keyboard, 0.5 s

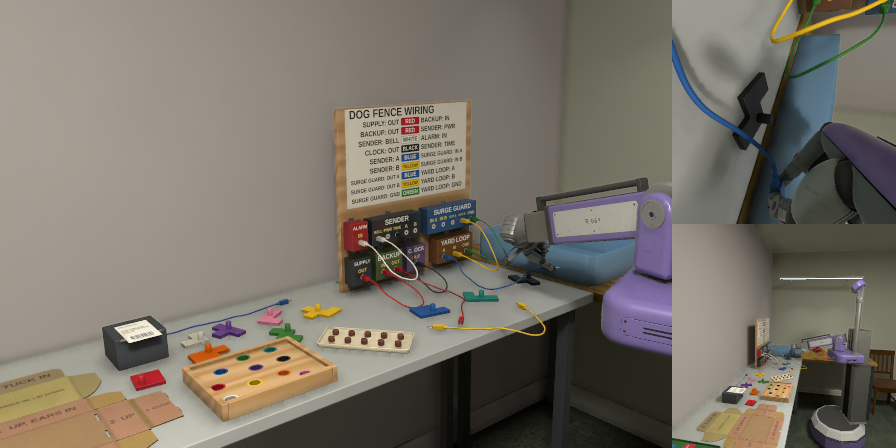R 619 559 1763, 76 65 -1, -1 3 100, 0, tips 15 40 121, 16 63 122, 7 32 71, -8 28 64, -17 31 57. Base. Camera 626, -1 22 97, 100 3 0

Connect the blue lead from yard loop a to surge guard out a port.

> a30 r27 w24 k1 q20
